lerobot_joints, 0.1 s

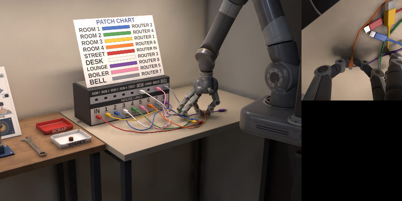R joints 17 20 6 132 -30 27 -41, 461 -119 29, 8 -14 -99, 73 69 -4, 9, tips 0 -18 176, 30 114 166, 0 15 178, -30 115 165. Torso joints 773. Base. Camera -402 1374 604, 59 -75 -29, -78 -62 0
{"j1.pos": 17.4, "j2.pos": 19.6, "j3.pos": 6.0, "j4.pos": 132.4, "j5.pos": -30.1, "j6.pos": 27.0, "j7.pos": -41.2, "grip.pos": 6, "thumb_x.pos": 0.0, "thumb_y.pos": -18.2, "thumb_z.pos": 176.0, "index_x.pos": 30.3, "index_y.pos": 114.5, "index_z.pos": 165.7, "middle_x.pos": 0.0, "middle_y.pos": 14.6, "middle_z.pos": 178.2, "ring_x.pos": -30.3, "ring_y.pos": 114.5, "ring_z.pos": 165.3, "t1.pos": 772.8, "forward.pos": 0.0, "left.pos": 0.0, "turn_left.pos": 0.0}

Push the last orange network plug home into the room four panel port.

{"j1.pos": 18.3, "j2.pos": 17.9, "j3.pos": 6.9, "j4.pos": 132.2, "j5.pos": -29.4, "j6.pos": 29.2, "j7.pos": -43.2, "grip.pos": 0, "thumb_x.pos": 0.0, "thumb_y.pos": -6.2, "thumb_z.pos": 171.3, "index_x.pos": 30.3, "index_y.pos": 109.8, "index_z.pos": 168.8, "middle_x.pos": 0.0, "middle_y.pos": -4.1, "middle_z.pos": 170.4, "ring_x.pos": -30.3, "ring_y.pos": 106.4, "ring_z.pos": 170.4, "t1.pos": 772.8, "forward.pos": -0.1, "left.pos": 0.0, "turn_left.pos": 0.0}
